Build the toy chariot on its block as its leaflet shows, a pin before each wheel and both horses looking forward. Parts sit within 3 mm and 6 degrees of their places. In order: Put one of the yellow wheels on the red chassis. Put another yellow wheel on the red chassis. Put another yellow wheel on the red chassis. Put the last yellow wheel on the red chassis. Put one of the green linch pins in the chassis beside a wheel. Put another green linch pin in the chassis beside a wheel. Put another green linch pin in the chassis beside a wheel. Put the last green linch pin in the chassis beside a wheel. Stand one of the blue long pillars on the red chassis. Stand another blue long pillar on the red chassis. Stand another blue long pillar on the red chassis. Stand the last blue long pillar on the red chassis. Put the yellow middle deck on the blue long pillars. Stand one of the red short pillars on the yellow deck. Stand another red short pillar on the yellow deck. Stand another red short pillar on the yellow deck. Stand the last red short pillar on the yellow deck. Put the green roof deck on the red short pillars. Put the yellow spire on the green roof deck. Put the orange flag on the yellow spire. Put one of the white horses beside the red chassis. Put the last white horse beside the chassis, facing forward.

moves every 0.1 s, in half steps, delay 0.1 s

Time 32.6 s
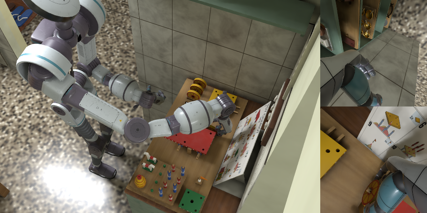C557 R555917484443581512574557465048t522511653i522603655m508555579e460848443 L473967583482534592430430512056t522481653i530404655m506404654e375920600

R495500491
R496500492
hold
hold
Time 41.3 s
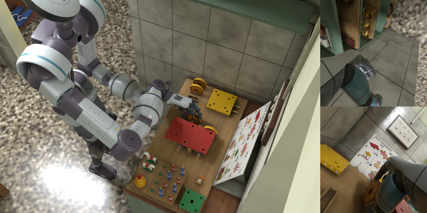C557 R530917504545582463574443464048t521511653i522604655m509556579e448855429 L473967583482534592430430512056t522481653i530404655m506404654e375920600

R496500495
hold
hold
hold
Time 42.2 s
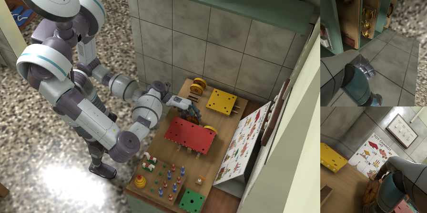C557 R529917502545582463574443464048t522511653i521604655m509556579e447855427 L473967583482534592430430512056t522481653i530404655m506404654e375920600

R493500489
R496500489e496492492
R496500489e496492492
R494498488e495494491
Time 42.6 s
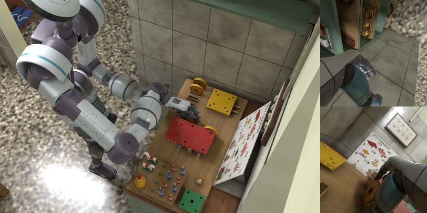C557 R528917499545582463574443465048t522512653i521604655m509556579e445854425 L473967583482534592430430512056t522481653i530404655m506404654e375920600

R493502489e493500489
R494502488e495498491
R494502488
R496502489
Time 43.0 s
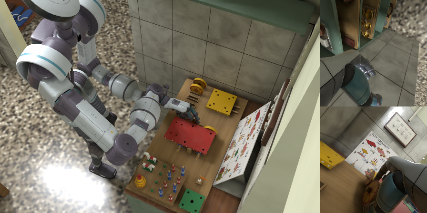C557 R526917497545582463574443464048t523512653i521604655m509556579e444853423 L473967583482534592430430512056t522481653i530404655m506404654e375920600

hold
Rt499517499
hold
hold
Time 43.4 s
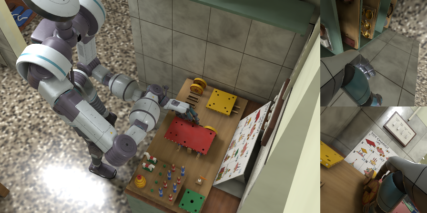C557 R526917497545582463574443464047t522512653i521604655m509556579e444853422 L473967583482534592430430512056t522481653i530404655m506404654e375920600

Rt500508500i501492500
Rt501500500i500499500
Rt501499500i500501500
hold
Rt500499500i500501500
R500500500501500498500t500499500
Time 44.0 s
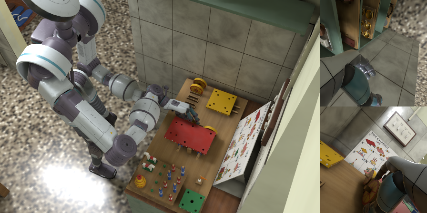C557 R526917496545582463574443464050t522510653i521606655m509556579e444853422 L473967583482534592430430512056t522481653i530404655m506404654e375920600

Rt500495500i500504500m500500501
Rt499493500i500507500m500499506
Rt499495500i500505500m500500507
Ri500502500m500500507
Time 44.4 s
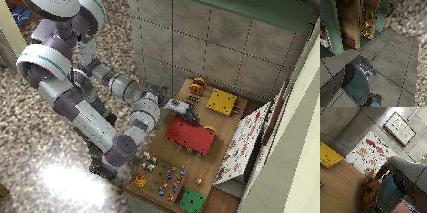C557 R526917496545582464574443464058t522505654i521612655m509555582e443853422 L473967583482534592430430512056t522481653i530404655m506404654e375920600

R496494505m500500507
R490482510i500499500m500499506
R483468515m500499505
R479460517e510486500
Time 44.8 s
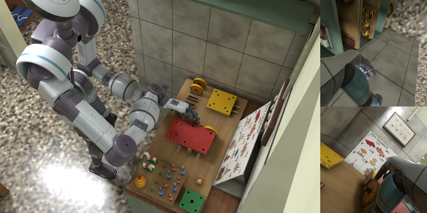C557 R525915498545581464574443464059t521504653i521612655m508555591e444853422 L473967583482534592430430512056t522481653i530404655m506404654e375920600

R484464528502500501500t500501500
R496474545506498505500
R510486569514496508500t500499500i500501500e523508536
R523490594520494510500e531512552
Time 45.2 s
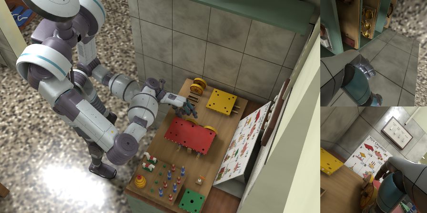C557 R522908503545583466575445464058t521504653i521612655m508554593e446852424 L473967583482534592430430512056t522481653i530404655m506404654e375920600

R530496612523494513500e534518564
R532500619525492514500e532522570
R533502617526492512500e529522570
R533500617527492511500e526520571
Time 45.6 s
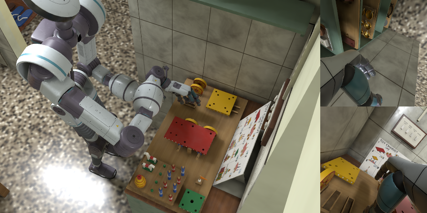C557 R527908525538590480581457460060t521503653i521612655m508554593e452855436 L473967583482534592430430512056t522481653i530404655m506404654e375920600

R531502607527492511500e521518564
R527504592523494510500e516516555
R521508564515496507500e509514540
R513510535e504508524
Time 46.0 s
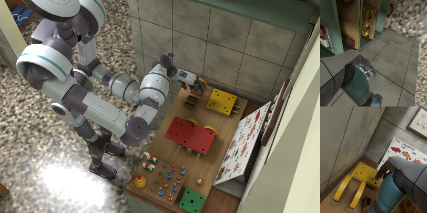C557 R533909548531595498586472457060t521503653i521612655m508554593e457859450 L473967583482534592430430512056t522481653i530404655m506404654e375920600

R507510511503498500500
hold
hold
hold
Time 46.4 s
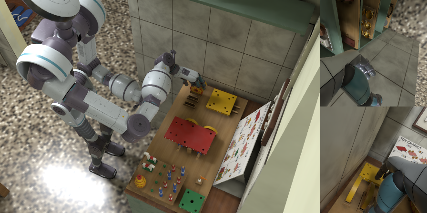C557 R535910553529596501587474457060t521503653i521612655m508554593e458860453 L473967583482534592430430512056t522481653i530404655m506404654e375920600

hold
R507518501
R512534501
R510538500
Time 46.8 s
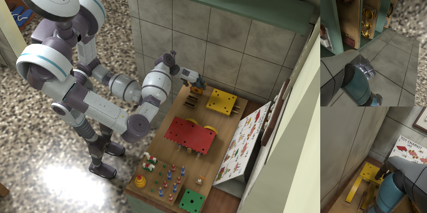C557 R536914553529596501587474457060t521503653i521612655m508554593e457862454 L473967583482534592430430512056t522481653i530404655m506404654e375920600

R507524501t500501500i500498500
R504512498t500504500i500495500
R500506500
Rt500504500i500495500
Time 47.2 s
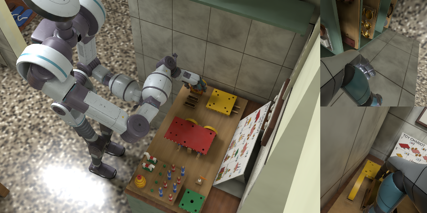C557 R537917552529596501587474457055t521506653i521608655m508554593e456863455 L473967583482534592430430512056t522481653i530404655m506404654e375920600

Rt500504500i500495500
Rt500504500i500495500
Rt500504500i500495500
Rt500504500i501495500m500500499
Rt501511500i502489500m500500496
Rt501517499i502483499
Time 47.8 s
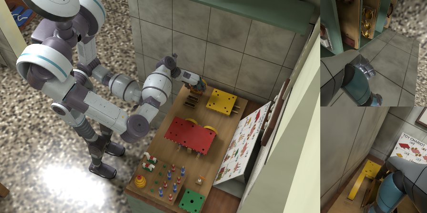C557 R537917553529596501587474457050t521509653i521604654m508555593e456863455 L473967583482534592430430512056t522481653i530404655m506404654e375920600

Rm500500496
R502498501t500518499i501482499m500500496
R502494501m500500496
R500474500m500500496e509484495
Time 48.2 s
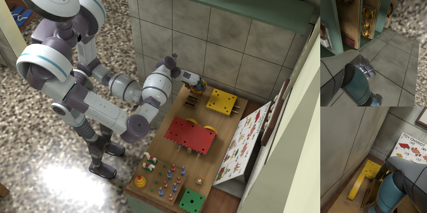C557 R537917553529596501587474457048t521510653i521603655m509555586e457863455 L473967583482534592430430512056t522481653i530404655m506404654e375920600

R498454496m500500496e511474489
R495434486500500497500e510468477
R490430470498500496500m500500496e503470464
R478436440496500495500e489472436
